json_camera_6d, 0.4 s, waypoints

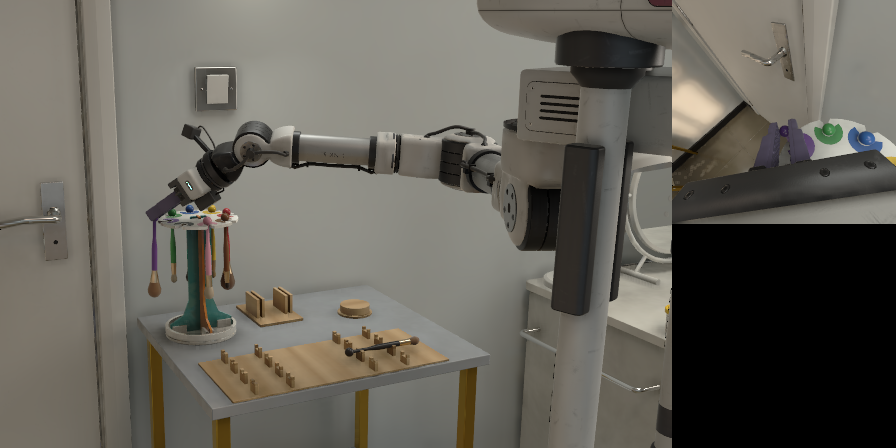R -319 -22 1540, -80 51 31, 23 -21 95, 13. Camera 1377, 1 -97 -23
{"arm": {"position": [-0.319, -0.022, 1.540], "rotation": [-0.550, -0.834, -0.047, 0.234, -0.207, 0.950], "gripper": 0.013}}

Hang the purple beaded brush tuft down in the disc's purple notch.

{"arm": {"position": [-0.302, -0.023, 1.547], "rotation": [-0.577, -0.816, -0.035, 0.235, -0.207, 0.950], "gripper": 0.000}}
